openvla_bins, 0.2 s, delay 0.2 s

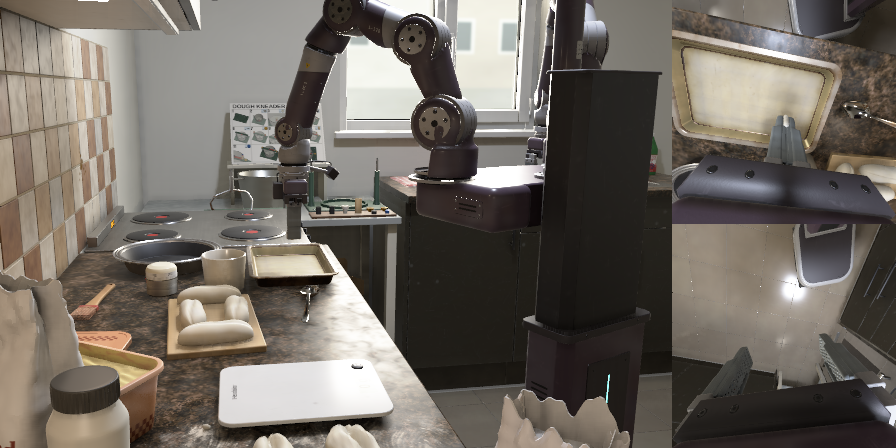R 543 -102 1703, 0 98 21, -84 12 -52, 94. L -93 20 1441, -1 98 20, 16 20 -97, 0. Base. Camera 407, 0 -98 -20

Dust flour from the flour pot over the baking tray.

128 128 128 128 128 128 254 128 128 128 128 128 128 55 128 128 128
